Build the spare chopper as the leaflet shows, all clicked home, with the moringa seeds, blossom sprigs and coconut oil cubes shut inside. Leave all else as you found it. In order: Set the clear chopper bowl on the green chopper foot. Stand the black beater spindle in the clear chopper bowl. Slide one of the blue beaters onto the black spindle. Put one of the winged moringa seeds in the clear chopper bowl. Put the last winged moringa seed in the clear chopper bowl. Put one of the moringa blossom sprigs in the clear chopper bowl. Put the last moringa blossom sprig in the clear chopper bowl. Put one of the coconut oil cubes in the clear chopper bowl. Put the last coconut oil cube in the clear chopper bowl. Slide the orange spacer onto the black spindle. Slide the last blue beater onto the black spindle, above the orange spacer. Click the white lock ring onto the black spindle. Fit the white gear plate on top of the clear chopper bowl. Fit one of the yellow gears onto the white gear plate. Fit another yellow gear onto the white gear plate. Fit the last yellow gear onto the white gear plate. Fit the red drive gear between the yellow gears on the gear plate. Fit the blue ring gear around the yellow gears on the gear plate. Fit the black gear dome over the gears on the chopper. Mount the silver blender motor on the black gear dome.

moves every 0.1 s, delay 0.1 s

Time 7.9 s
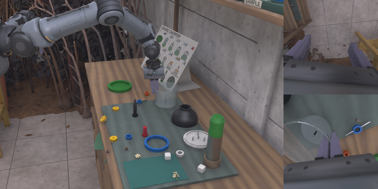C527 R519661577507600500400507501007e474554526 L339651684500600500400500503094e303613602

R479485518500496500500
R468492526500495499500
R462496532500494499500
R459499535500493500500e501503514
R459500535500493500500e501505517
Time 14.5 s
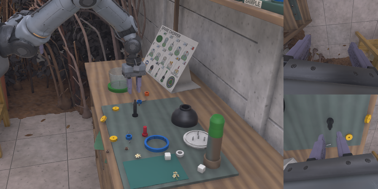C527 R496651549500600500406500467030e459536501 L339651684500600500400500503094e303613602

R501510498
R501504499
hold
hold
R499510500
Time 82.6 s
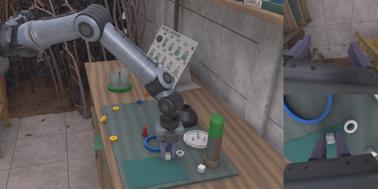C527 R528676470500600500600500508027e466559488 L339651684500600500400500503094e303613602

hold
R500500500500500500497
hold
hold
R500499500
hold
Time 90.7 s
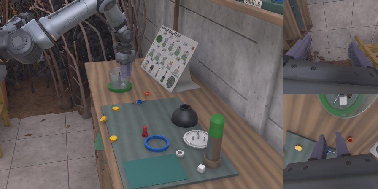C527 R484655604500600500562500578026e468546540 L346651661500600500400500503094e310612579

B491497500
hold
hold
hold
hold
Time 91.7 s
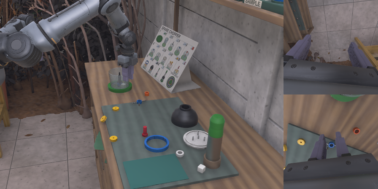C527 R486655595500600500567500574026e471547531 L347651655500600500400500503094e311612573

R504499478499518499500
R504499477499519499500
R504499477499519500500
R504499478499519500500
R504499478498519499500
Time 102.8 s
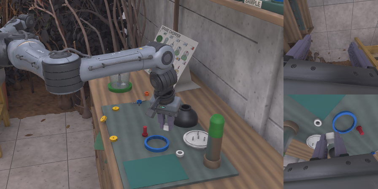C527 R525649478510597523407500538021e454577429 L347651655500600500400500503094e311612573

R465501538497487501500
R463502540497487501500e502484502
R464502541498487501500e506468508
R466501544498486501500e511462514
R468500546498485501500e516461521
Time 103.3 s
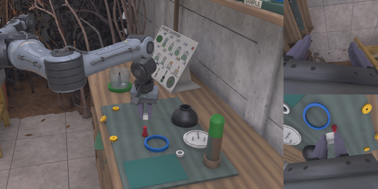C527 R506650499504598519401501514021e455577431 L347651655500600500400500503094e311613573

R469502546498486501500e520476524
R471501547498486501500e525491528
R474501547498486500500e526488534
R476501548497486500500e528488539
R478501549497486500500e529494544
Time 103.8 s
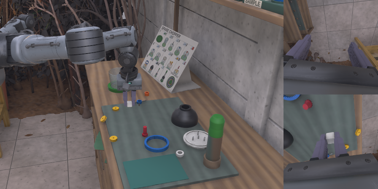C527 R490650525499599514401500487021e467564445 L347651655500600500400500503094e311612573

R480501551498486500500e527495548
R482501551498486499500e524495552
R483501551498486499500e522502555
R485501552498486499500e519509557
R489501547498488499500e515513552
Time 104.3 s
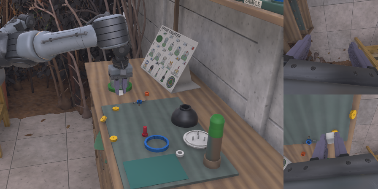C527 R479651553496600509408500461021e481562473 L347651655500600500400500503094e311612573

R493501533499491499500e509513536
R496500522500494499500e505511523
R497500517500496500500e504515518
R498500517499496500500e504518519
R498500518499495499500e503516521
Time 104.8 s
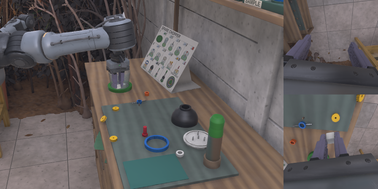C527 R476651568496600506414500448021e486569492 L347651655500600500400500503094e311612573

R497500517499496499500e502510519
R498500514499497499500e500502517
R499500511500497500500e499499513
R500500511500497500500e499494510
R499500512500497500500e498491512
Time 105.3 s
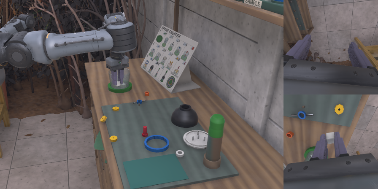C527 R475651577497600504419500442021e487573503 L347651655500600500400500503094e311612573

R499500512500497499500e497488513
R499500512500497499500
R498500512500497500500
R498500512500498500500
R499500514500497500500e491477518
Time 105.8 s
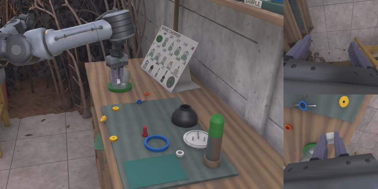C527 R474651584498600504422500438021e484564511 L347651655500600500400500503094e311612573

R500500528499493499500e482466535
R500500544498490498500
R498501549498489499500
R499501545499489499500
R501501533500492499500
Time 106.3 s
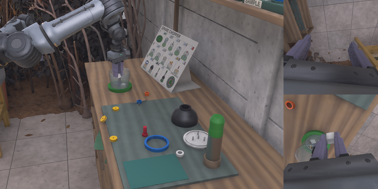C527 R473652603499600500432499426021e473552531 L347651655500600500400500503094e311612573

R501500522500495499500
R501500510
hold
R501500500501500500500
R500499500
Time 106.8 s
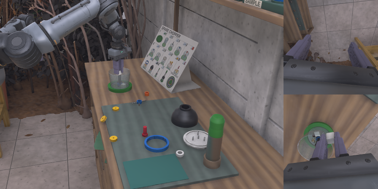C527 R474652611500600500438500422021e467551542 L347651655500600500400500503094e311612573

B501500500
B508502500
B522506500
B536511500
B544513500
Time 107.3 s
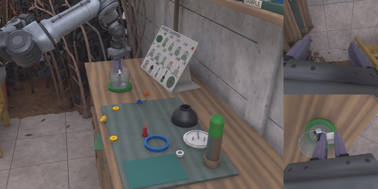C527 R472652617500600500438500422021e466551545 L346651661500600500400500503094e310612577

R500500501499500500500 B544513500
B536510500
B521506500
hold
hold
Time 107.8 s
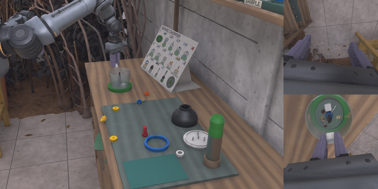C527 R467652636500600500438500422021e460551567 L341650680500600500400500502094e305612598

hold
hold
hold
hold
R500509501
R500520501
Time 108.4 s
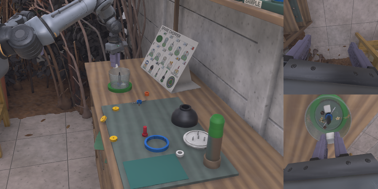C527 R467652635500600500438500422021e460551566 L341651679500600500400500503094e305612597

R500532500
R500538500
R500536500
R501530500
R500521500
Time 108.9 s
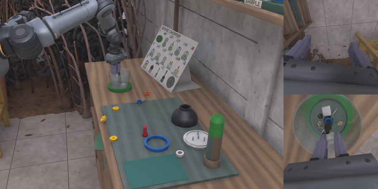C527 R467670635500600499438499422021e460561572 L341651679500600500400500502094e305612597

R500514500500500500510
R500506500500500500505
hold
R500500500
hold
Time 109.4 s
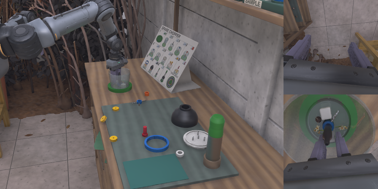C527 R467675635500600499438499422031e460563573 L341651679500600500400500503094e305612597

hold
hold
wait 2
R500490500
R500478500
R500466501
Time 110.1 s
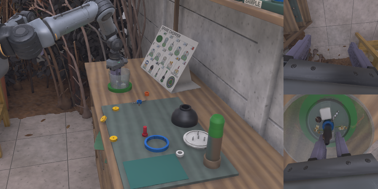C527 R467674635500600499438499422026e460562572 L341651679500600500400500503094e305612597

R501459499499500500511
R503462497
R508471495
R518484488
R530493481
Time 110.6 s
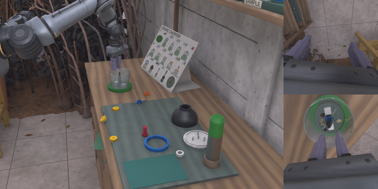C527 R470654633500600499438499422034e462552565 L341651679500600500400500503094e305612597

R538498475
R542500472
R544505471501500500500
R543509472
R542514473
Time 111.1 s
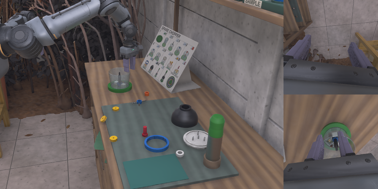C527 R492654619499600500438499422037e469555553 L341651679500600500400500503094e305612597

R540517475
R532520479
R524520484
R514518491
R506515497
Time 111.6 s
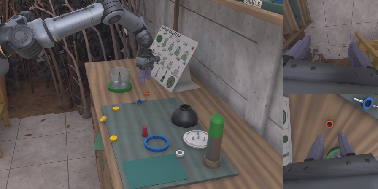C527 R510664608499600500438499422037e473562550 L341651679500600500400500503094e305612597

R501509500
hold
hold
hold
R500508500
